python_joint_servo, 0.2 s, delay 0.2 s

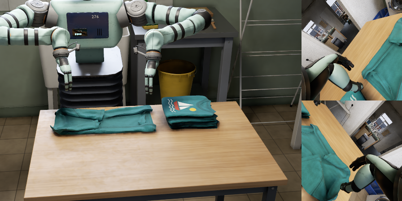R joints 82 56 -73 135 80 -102 120, 418 -88 163, 0 0 -100, 98 18 0, 48, tips 12 9 104, 18 69 105, 3 70 105. L joints 63 81 -57 127 78 -74 80, 475 241 161, -1 0 -100, -98 18 1, 48, tips 12 -9 104, 18 -69 105, 3 -70 105. Torso joints 239. Base. Camera 2079 33 941, -88 12 -46, 12 99 2
right.servo_j([1.436, 0.984, -1.273, 2.358, 1.392, -1.785, 2.103])
right.gripper.move(0.048)
right.move_thumb(0.012, 0.009, 0.104)
right.move_index(0.018, 0.069, 0.105)
right.move_middle(0.003, 0.070, 0.105)
left.servo_j([1.102, 1.421, -0.999, 2.218, 1.353, -1.296, 1.396])
left.gripper.move(0.048)
left.move_thumb(0.012, -0.009, 0.104)
left.move_index(0.018, -0.069, 0.105)
left.move_middle(0.003, -0.070, 0.105)
torso.move(0.239)
base.move(0.000, 0.000, 0.000)

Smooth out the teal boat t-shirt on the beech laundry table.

right.servo_j([1.396, 0.941, -1.252, 2.310, 1.323, -1.671, 1.900])
right.gripper.move(0.046)
right.move_thumb(0.013, 0.010, 0.104)
left.move_index(0.018, -0.070, 0.105)
